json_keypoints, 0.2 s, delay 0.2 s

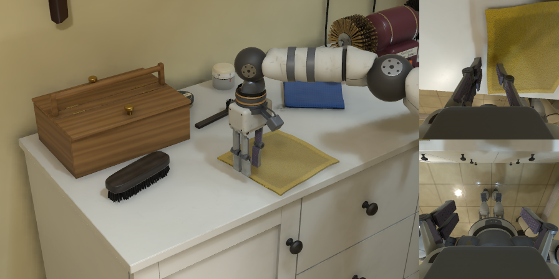R 280 26 271, 0 0 -100, 0 -100 0, 120. L 527 468 37, -1 0 -100, 11 -99 0, 30. Camera -424 1227 814, 71 -49 -51, -57 -82 -1
{"right": {"points": [279.9, 25.8, 390.6, 280.0, 95.8, 270.6, 279.9, -44.2, 270.6]}, "left": {"points": [527.5, 468.4, 157.2, 529.5, 443.1, 37.2, 523.8, 493.2, 37.2]}}

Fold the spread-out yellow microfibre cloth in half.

{"right": {"points": [280.0, 25.8, 390.6, 280.1, 95.8, 270.6, 280.0, -44.2, 270.6]}, "left": {"points": [527.4, 467.4, 145.9, 530.6, 441.9, 26.1, 524.4, 492.0, 25.8]}}
